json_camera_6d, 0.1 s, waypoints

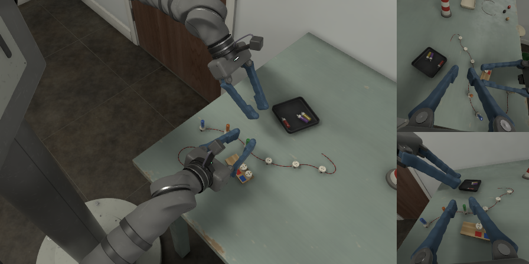R 107 21 844, 63 -43 65, 75 53 -39, 32. L 145 -57 851, 51 79 33, -67 61 -43, 24. Camera 1572, -2 -58 -82
{"right": {"position": [0.107, 0.021, 0.844], "rotation": [0.176, -0.734, -0.657, 0.754, 0.529, -0.389], "gripper": 0.032}, "left": {"position": [0.145, -0.057, 0.851], "rotation": [0.537, 0.003, -0.843, -0.671, 0.607, -0.426], "gripper": 0.024}}

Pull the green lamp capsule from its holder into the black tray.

{"right": {"position": [0.108, 0.021, 0.843], "rotation": [0.177, -0.732, -0.658, 0.751, 0.532, -0.391], "gripper": 0.032}, "left": {"position": [0.108, -0.044, 0.839], "rotation": [0.429, -0.216, -0.877, -0.658, 0.590, -0.468], "gripper": 0.024}}
